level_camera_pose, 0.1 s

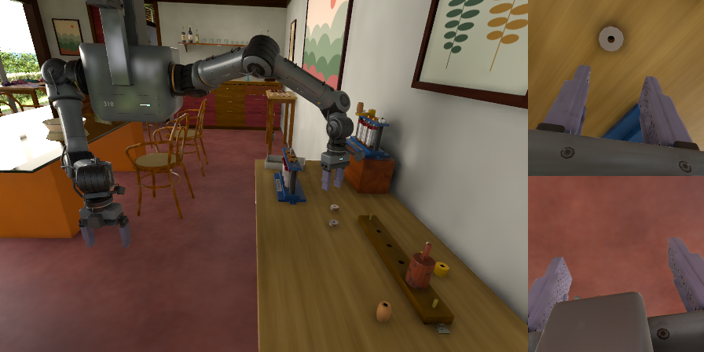R -446 519 662, 0 100 0, -100 0 -3, 94. L 259 409 879, 0 100 -2, -86 -1 -50, 48. Base. Camera 1303, 1 40 92, 100 -4 0
R388630416500600500400500497094 L565602470500600498414499450048 B500500500

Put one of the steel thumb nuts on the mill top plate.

L569610467500600499415500447047
